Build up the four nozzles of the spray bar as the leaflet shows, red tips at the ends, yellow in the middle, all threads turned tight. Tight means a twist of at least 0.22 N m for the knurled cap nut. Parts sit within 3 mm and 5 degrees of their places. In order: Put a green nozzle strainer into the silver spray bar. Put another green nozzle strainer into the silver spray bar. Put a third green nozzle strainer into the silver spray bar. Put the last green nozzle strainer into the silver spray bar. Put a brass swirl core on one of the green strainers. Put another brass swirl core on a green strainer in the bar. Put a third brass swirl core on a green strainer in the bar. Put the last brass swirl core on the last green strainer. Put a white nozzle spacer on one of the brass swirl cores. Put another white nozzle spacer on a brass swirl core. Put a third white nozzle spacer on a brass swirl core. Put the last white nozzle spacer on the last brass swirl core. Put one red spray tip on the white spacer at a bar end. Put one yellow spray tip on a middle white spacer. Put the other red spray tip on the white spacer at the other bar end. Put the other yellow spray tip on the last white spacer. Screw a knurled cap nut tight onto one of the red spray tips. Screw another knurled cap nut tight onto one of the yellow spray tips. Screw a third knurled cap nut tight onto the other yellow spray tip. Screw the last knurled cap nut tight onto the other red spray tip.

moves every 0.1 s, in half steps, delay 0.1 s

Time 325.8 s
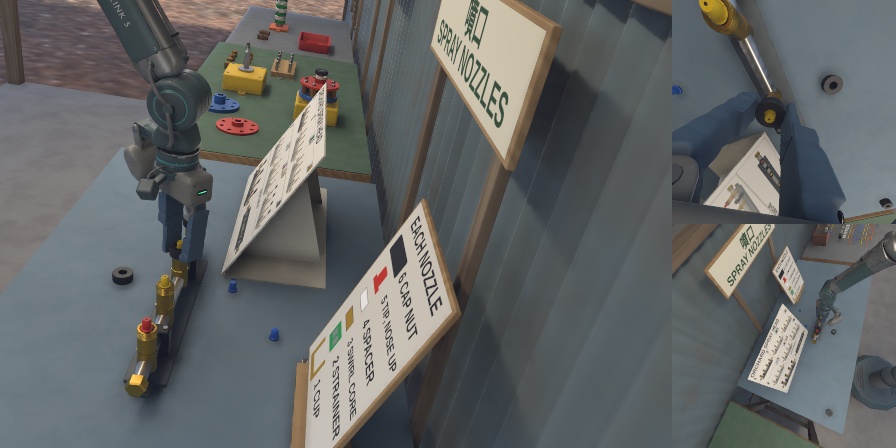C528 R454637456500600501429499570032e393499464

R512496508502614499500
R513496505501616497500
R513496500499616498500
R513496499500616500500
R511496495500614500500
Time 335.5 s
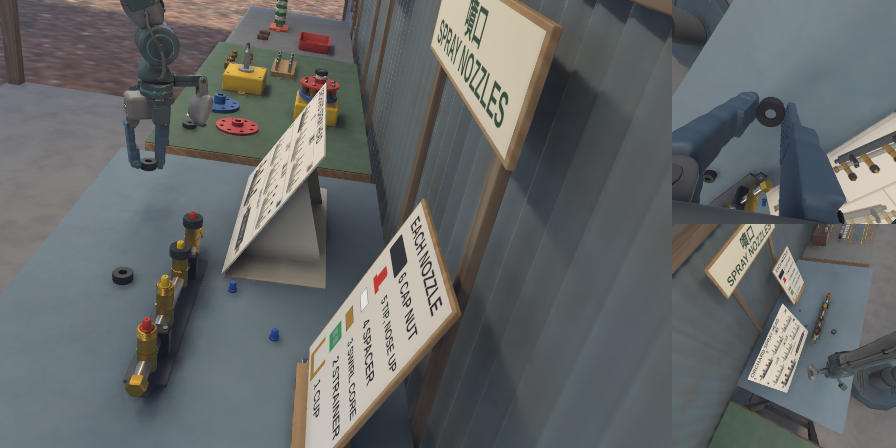C528 R426638532501600501583498556032e381491514

R530476380500414500500
R529476383497414499500
R529476383497414499500
R531474382497414499500
R531476382500414500500
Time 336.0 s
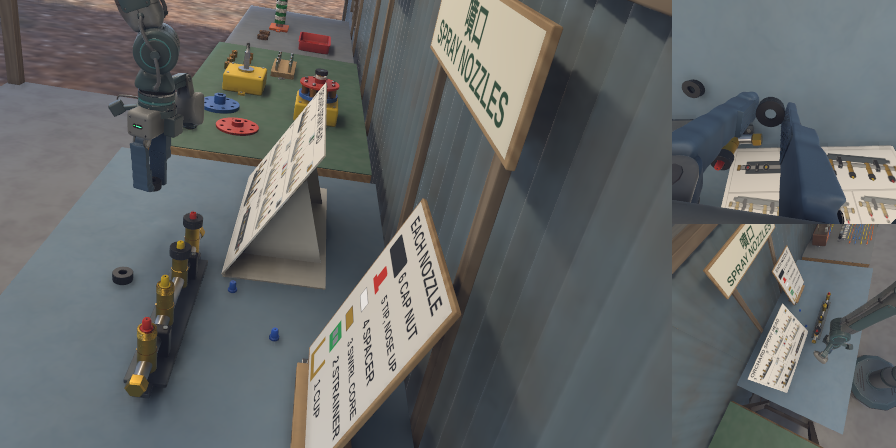C528 R435632501501600501521499598032e385486494

R531476382500414500500
R532476379498414501500
R533474377497414499500
R532474375497416499500
R532476373499418498500
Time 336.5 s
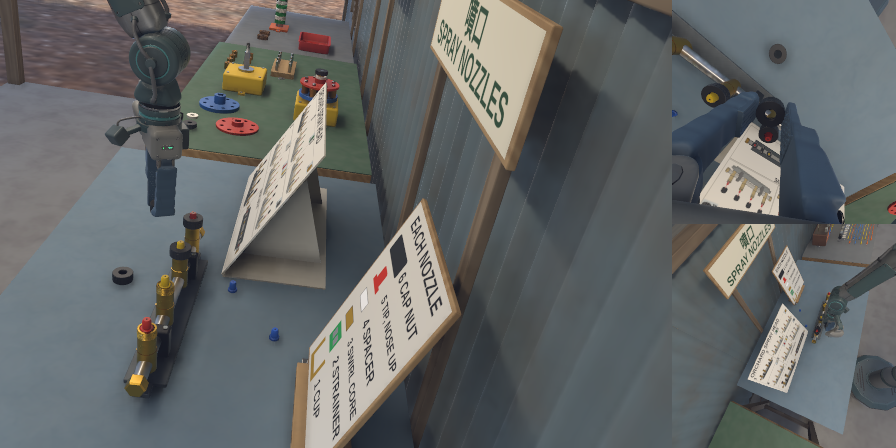C528 R443627470500600501448499586032e386485474

R532478373498422501500
R532484375498426501500
R531490382497432499500
R523506408497448499500
R515518438497464499500
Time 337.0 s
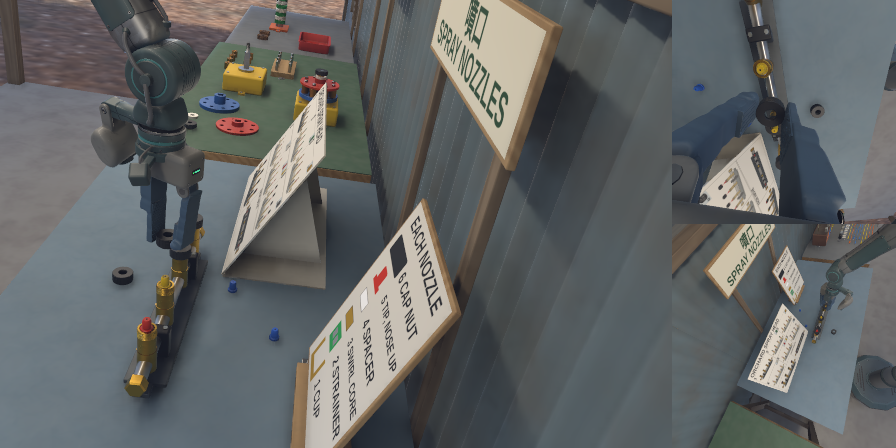C528 R452623438499600501407499537032e387489456

R506516471497480499500
hold
hold
hold
hold
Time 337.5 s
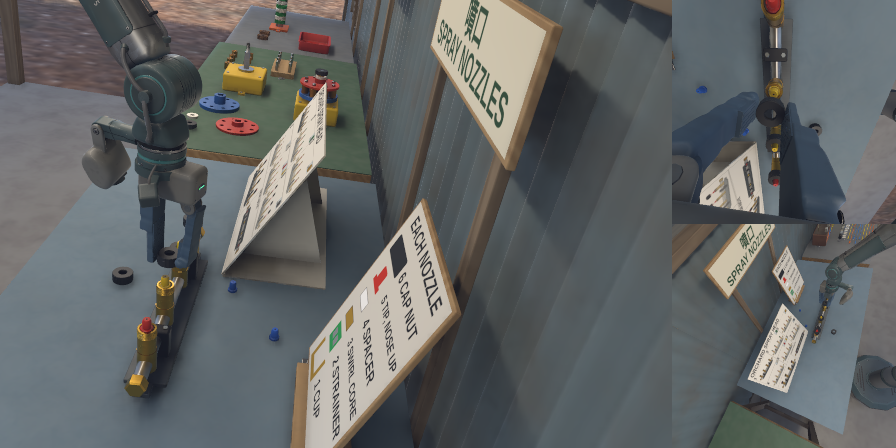C528 R454626432500600500403500526032e388494451

hold
R497498503
R496498506
hold
hold
R498496501
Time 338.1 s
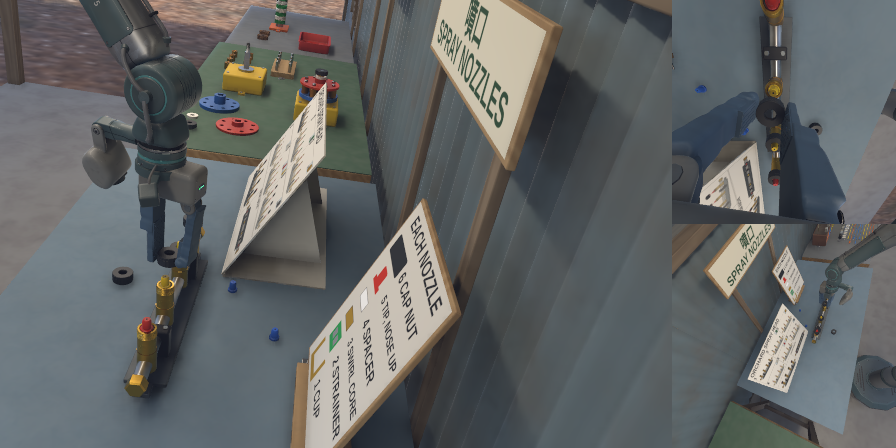C528 R454626433500600500403500526032e388494451

hold
R497496495
R496496486
R495502480
R496514482
R497522488
R498526496
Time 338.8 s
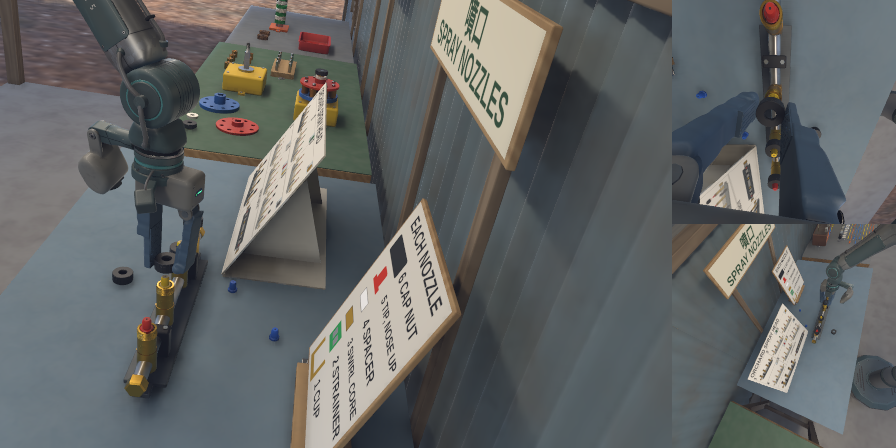C528 R453627429499600500403499526032e388495449

R497522499499490498500
R497518497499474498500
R497510495500454500500
R498506492500438500500
R498504492500432500500
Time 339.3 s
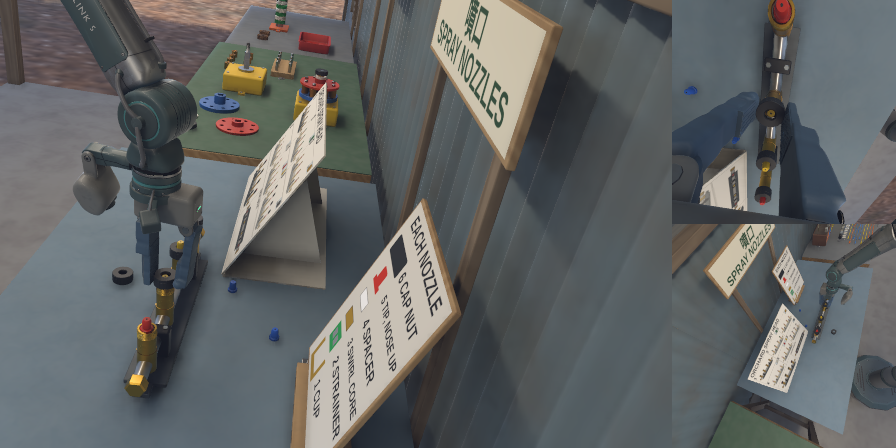C528 R453633428500600500400500509032e390499448

R498502492500434500500
R497500495500444500500
R497498499499460498500
R496496500499472498500
R497496497500478500500
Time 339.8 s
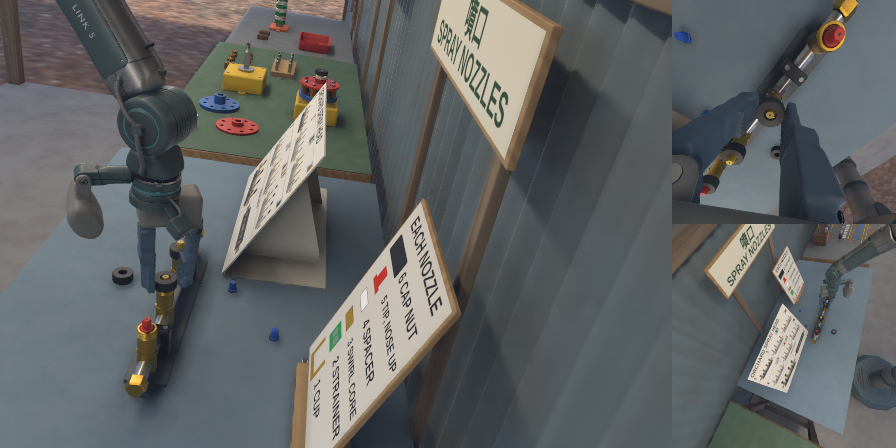C528 R453634426500600500409500459032e390501447

R497496495501478502500
R501496493500478500500
R504496494497478499500
R505496497497478499500
R504496500499478498500
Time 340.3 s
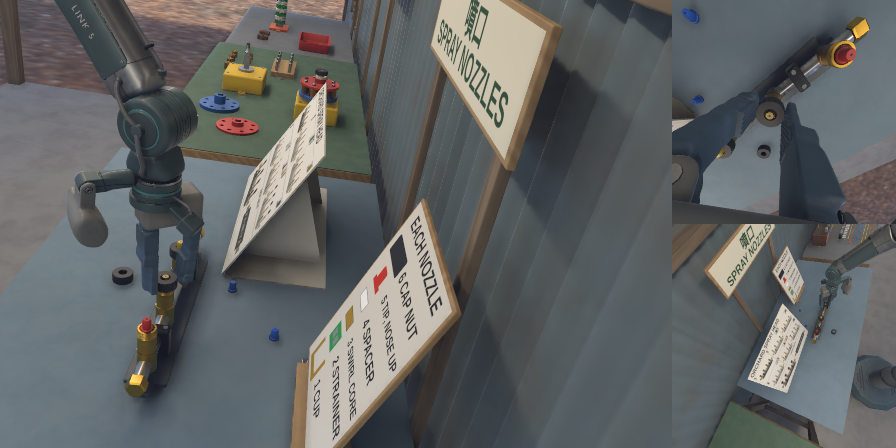C528 R454634425500600500419500441032e390501446

R503496503499478498500
R502496504499478498500
R498496505500478500500
R496496502500478500500
R496496500500478500500
